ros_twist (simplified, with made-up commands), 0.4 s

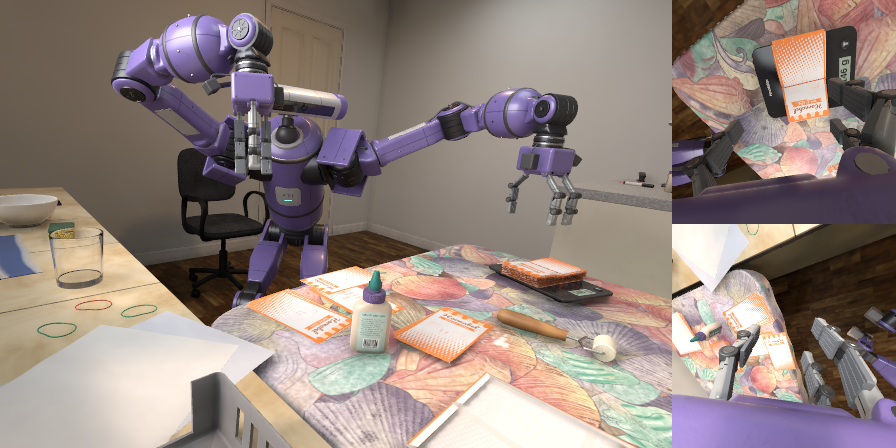R 627 12 241, 19 10 -98, -94 -26 -21, 70. L 474 655 155, 0 0 -100, 89 46 0, 118. Camera 1379 203 307, -97 -2 -23, -4 100 8

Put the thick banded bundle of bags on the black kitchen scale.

finished: true
